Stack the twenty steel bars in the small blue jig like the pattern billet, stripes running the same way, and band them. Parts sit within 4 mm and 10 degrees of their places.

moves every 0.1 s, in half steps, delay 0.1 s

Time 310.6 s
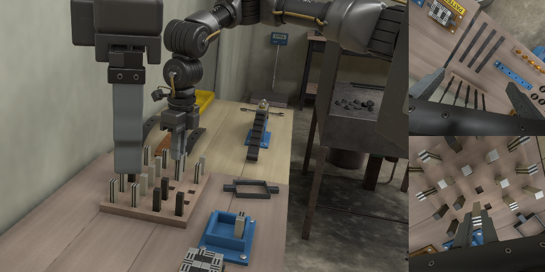C521 R492603472499600500550500586016e527508515 L486536333500600500517500401110e548463315

R563478430499568498500e489488482
R564480432499570498500
R564482432500570500500
R564486432500568500500
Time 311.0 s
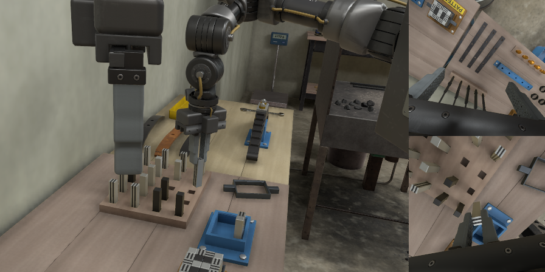C521 R505599458500600500585500553016e525506511 L486536333500600500517500401110e548464316

R565488429499570498500e470490446
R561488431499568498500e469472436
R557490436499568498500e471470435
R549494447499562498500e477482440
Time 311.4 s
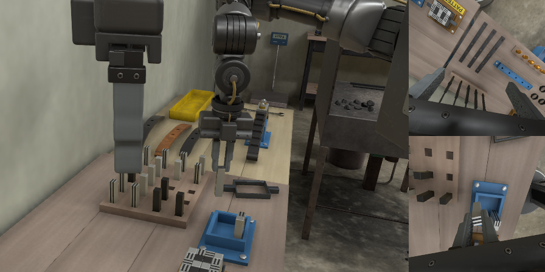C521 R519597443500600500600500501016e518502497 L486536333500600500517500401110e548463315

R534496465500546500500
R517498485500528500500
R505498495
hold
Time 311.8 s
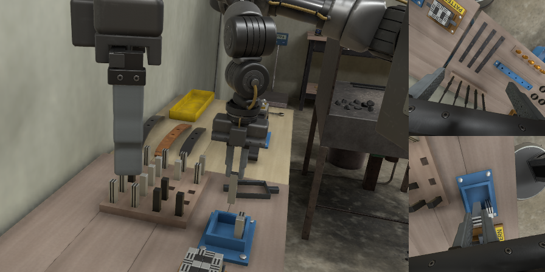C521 R524596438500600501598500478016e516501492 L486536333500600500517500401110e548463315

hold
R502498499500502500500
hold
R500498500
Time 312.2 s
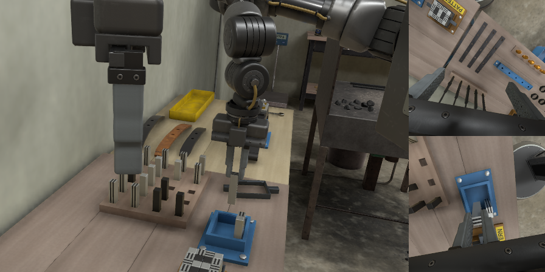C521 R524596438500600500597500477016e515501491 L486536333500600500517500401110e548463315

R502500499
R517512495
R533526491
R533538484
R522546483
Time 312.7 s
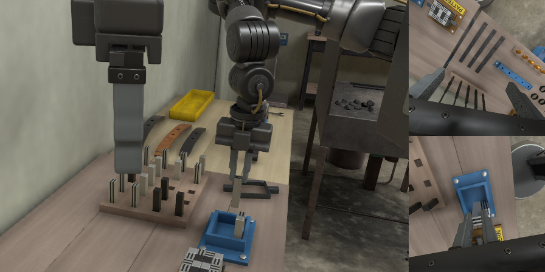C521 R528600437500600500597500477016e513505488 L486536333500600500517500401110e548463315

R511552488
R505554495
R501548498
R500540500
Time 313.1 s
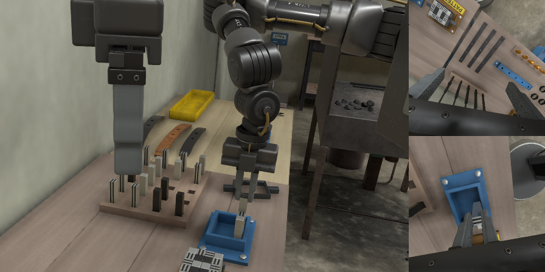C521 R530609434500600501597500477016e512513485 L486536333500600500517500401110e548463315

R500528500
R500516500
R500506500
hold
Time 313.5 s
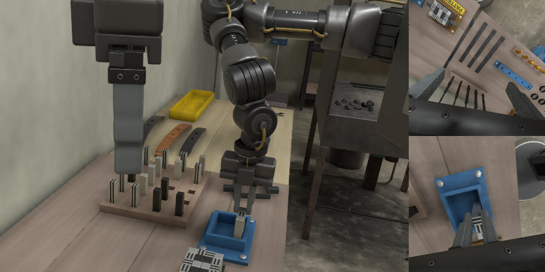C521 R530616434500600500597500477016e512519485 L486536333500600500517500401110e548463315

hold
R500500500500500500510
hold
hold
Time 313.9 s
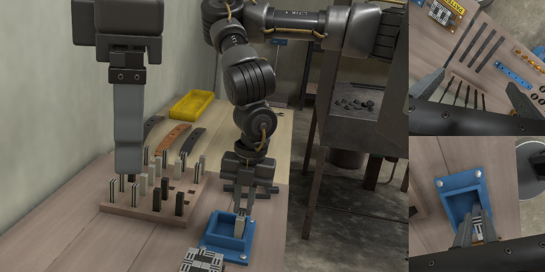C521 R530616434500600500597500477016e512519485 L486536333500600500517500401110e548463315

hold
R502490499
R502474499e499474498
R499466502e501468504
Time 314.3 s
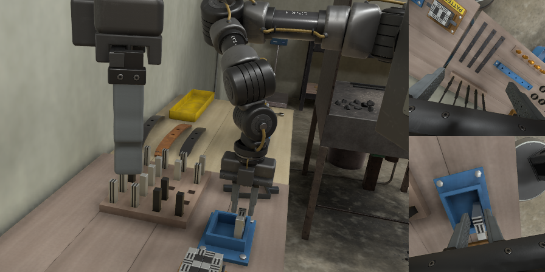C521 R530616434500600500597500477026e512519485 L486536333500600500517500401110e548463315

R496472509e504472513 Le501500502
R489484526e511480532
R479488550
R466490572
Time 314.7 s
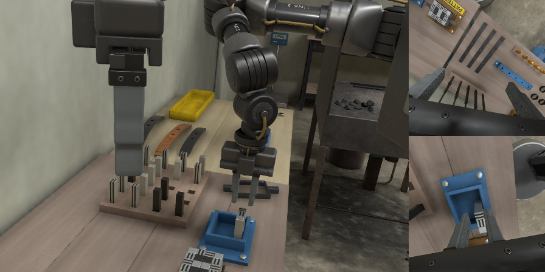C521 R529610437500600500597500477026e513513488 L486536332500600500517500401110e548463315

R460492586
R460494593
R458496593
R456498594
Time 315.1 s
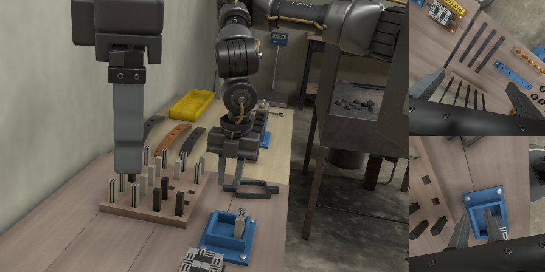C521 R521608453500600500597500477026e521511506 L486536333500600500517500401110e548463315

R455500592e553496570
R458502593e550494559
R458504593
R460506586
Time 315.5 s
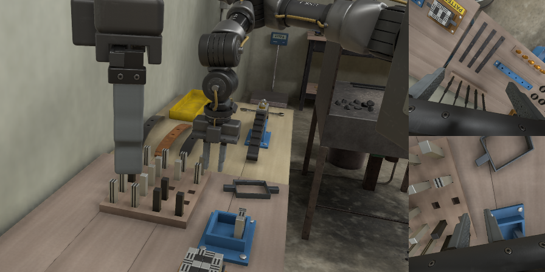C521 R512609472500600500597500477026e533511522 L486536333500600500517500401110e548463315

R464508579
R473510560
R483512536
R492518515
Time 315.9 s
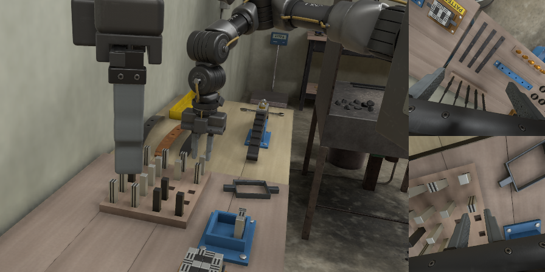C521 R505610489500600500597500477026e540512529 L486536333500600500517500401110e548463315

R499528502
R500530500
R500524500
R500514500
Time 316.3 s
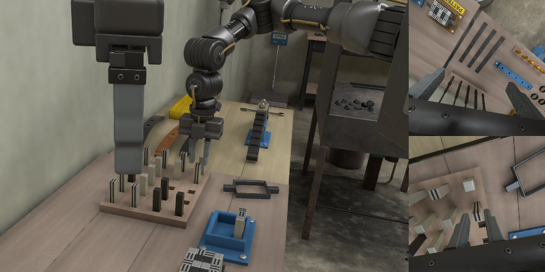C521 R504615490500600500597500477026e539515529 L486536333500600500517500401110e548463315

hold
hold
hold
hold
R500500500500500500487
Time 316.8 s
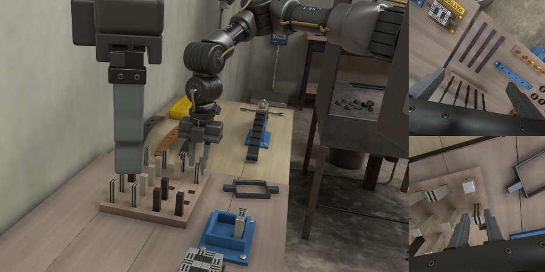C521 R504617490500600500597500477026e539516528 L486536333500600500517500401110e548463315

hold
hold
hold
R501498498
R501490498
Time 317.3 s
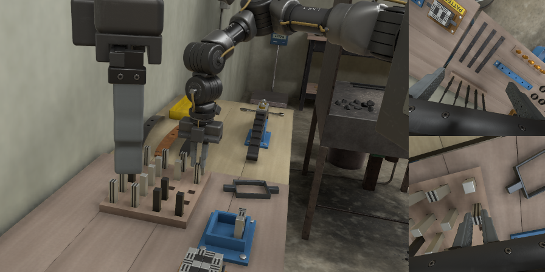C521 R504617491500600500597500477016e539516528 L486536333500600500517500401110e548463315

R500480500500500500496
R500464500
R502454499e508472506
R502452493
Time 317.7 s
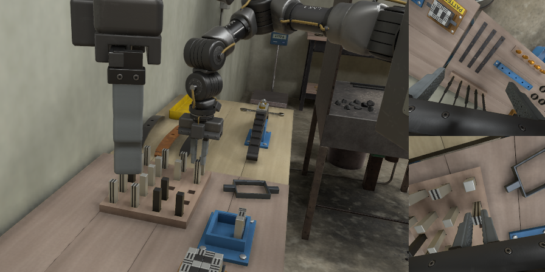C521 R504612490500600500597500477016e540513529 L486536333500600500517500401110e548463315

R508458483
R518464460
R526466439
R535470417
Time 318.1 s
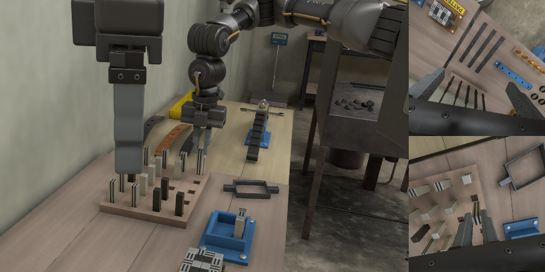C521 R506605487500600500597500477016e540509529 L486536333500600500517500401110e548463315

R540474406e458478456
R542478401e451478443
R542480401e448480434
R541482403e446482428
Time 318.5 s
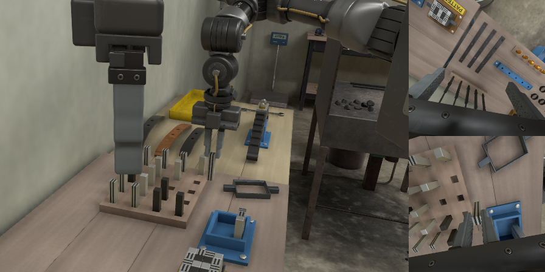C521 R513599468500600501597500477016e532505520 L486536333500600500517500401110e548463316

R542486405e446484420
R537488412e452486418
R533494426e461492422
R521494450
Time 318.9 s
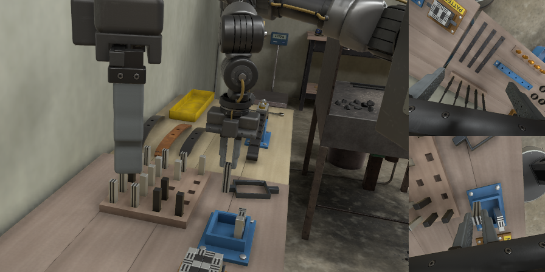C521 R522597449500600501597500477016e521502503 L486536333500600500517500401110e548463315

R513496471
hold
hold
hold
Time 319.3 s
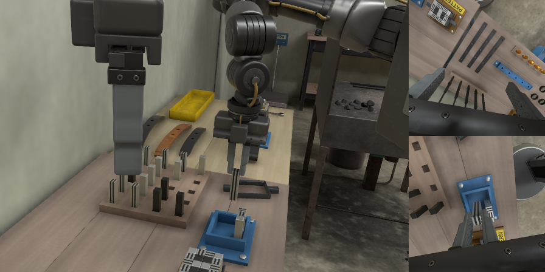C521 R525596442500600500597500477016e517501496 L486536333500600500517500401110e548463315

hold
R517512493
R532526489
R533540484
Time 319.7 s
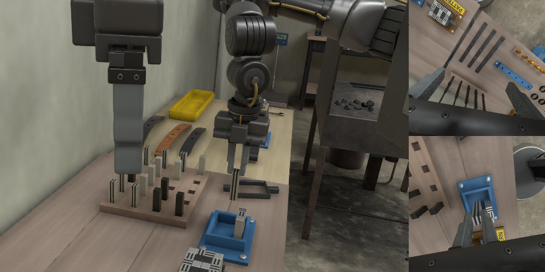C521 R527598441500600500597500477016e516504494 L486536333500600500517500401110e548463315

R522548483500498500500
R511552488
R505552495
R502548499
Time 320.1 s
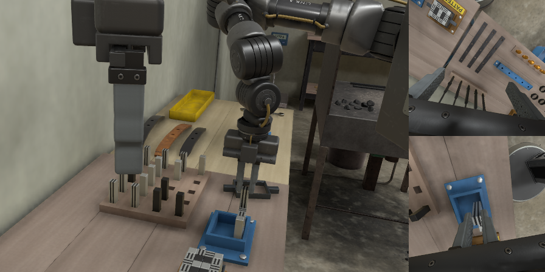C521 R530606439500600500598500478016e513511490 L486536333500600500517500401110e548463315

R502540499
R502528499
R500516500
R500506500
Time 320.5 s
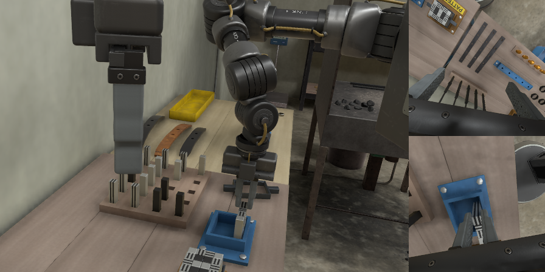C521 R531615438500600500598500478016e513519489 L486536333500600500517500401110e548463315

hold
hold
R500500500500500500510
hold
hold
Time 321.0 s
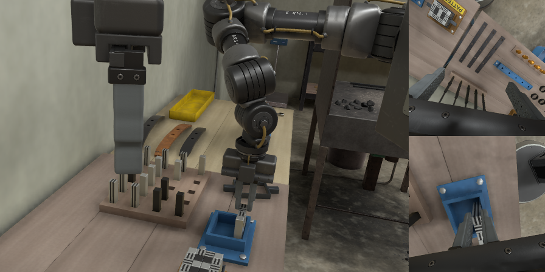C521 R531616438500600500598500478016e513519489 L486536333500600500517500401110e548463315

hold
R500490500
R502474499e499472496
R498468501
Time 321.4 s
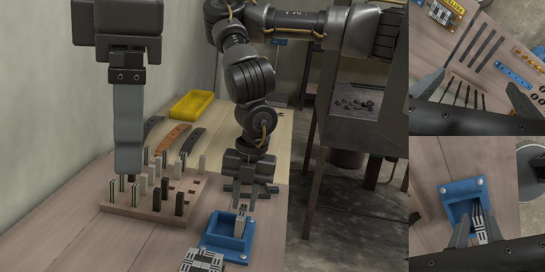C521 R531616438500600500598500478026e513519489 L486536333500600500517500401110e548463315

R491474505
R473482514
R447486527
R424490540
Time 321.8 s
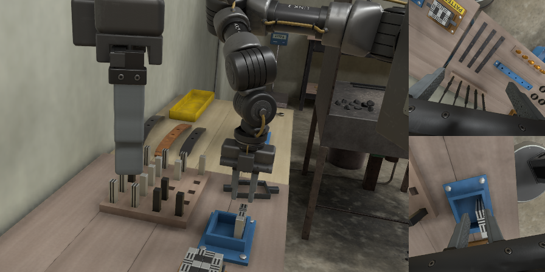C521 R527610440500600500598500478026e515513494 L486536333500600500517500401110e548463315

R410494548
R402494551
R398496552e516488529
R400498549e509488518
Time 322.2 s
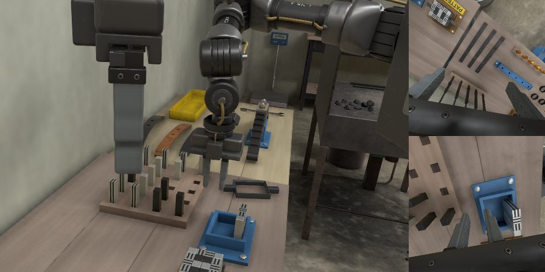C521 R508608450501600500598500478026e519511503 L486536333500600500517500401110e548464316

R400500549
R400502551
R400506551
R403506548
